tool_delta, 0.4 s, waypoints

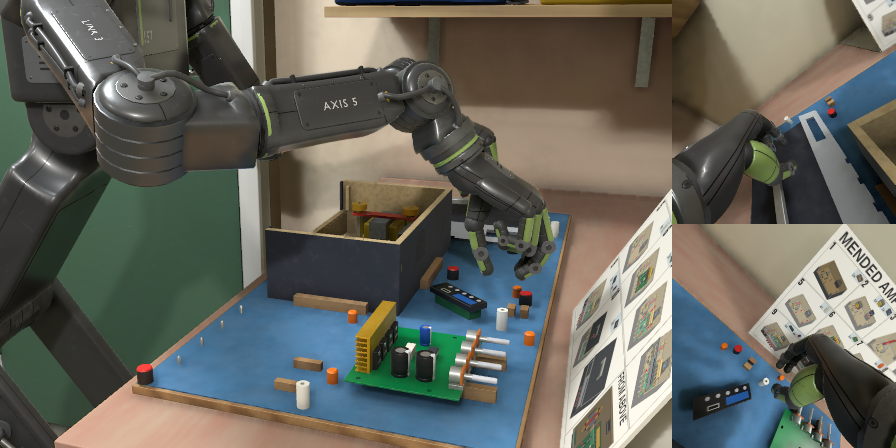R 193 297 811, 0 100 0, 98 0 -18, 23, tips 15 28 124, 23 66 125, 6 66 125, -10 40 66, -22 39 60. L 233 303 1208, 16 98 -6, -94 17 29, 13, tips 15 -27 124, 15 -67 125, 7 -43 74, -10 -40 66, -21 -39 60. Base. Camera 390, 0 29 96, 100 1 0

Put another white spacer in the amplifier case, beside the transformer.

R500500501501500498501t500499500i500500500m500500500r500500500l501500500 L500500500500500500500t500499500i500501500m500500500r500499499l500500500 B510513477
